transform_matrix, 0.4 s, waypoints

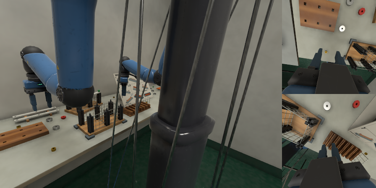R 482 -136 160, 0 1 -100, 85 -53 0, 19. L 390 331 182, 0 0 -100, 26 -97 0, 45. Base. Camera -306 280 439, 77 -56 -30, -57 -82 7
right matrix: 0.529 0.848 0.004 0.482 0.848 -0.529 0.006 -0.136 0.007 0.001 -1.000 0.160; gripper: 0.019
left matrix: 0.966 0.258 -0.004 0.390 0.258 -0.966 0.003 0.331 -0.003 -0.004 -1.000 0.182; gripper: 0.045
base: 0.000 0.000 0.000

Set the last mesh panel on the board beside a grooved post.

right matrix: 0.848 0.530 0.006 0.504 0.530 -0.848 -0.004 -0.275 0.003 0.006 -1.000 0.139
